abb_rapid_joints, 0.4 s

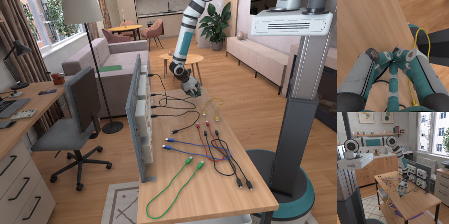R joints -24 81 80 152 -51 92, 478 84 855, -26 -51 -82, -73 66 -18, 9, tips 0 -12 146, 12 -4 145, 7 10 146, -6 11 146, -13 -6 146. Torso joints 943. Base. Camera 21 1221 1410, 45 -75 -48, -88 -47 -9
MoveAbsJ [-23.6,81.1,79.6,152.0,-50.9,92.4], vmax, fine, tool0;
g_MoveTo 8.9;
Set_thumb [0.0,-12.1,145.6];
Set_index [11.9,-3.9,145.3];
Set_middle [7.5,9.7,145.6];
Set_ring [-6.3,11.4,146.0];
Set_little [-12.7,-5.6,146.2];
Set_torso [943.2];
Set_base [0.0,0.0,0.0];

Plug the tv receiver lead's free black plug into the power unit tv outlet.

MoveAbsJ [-26.5,74.2,85.3,149.5,-51.5,91.0], vmax, fine, tool0;
g_MoveTo 0.0;
Set_thumb [0.0,-10.8,144.9];
Set_index [10.6,-3.3,144.7];
Set_middle [6.2,8.8,144.6];
Set_ring [-5.8,7.8,143.6];
Set_little [-9.0,-2.7,144.1];
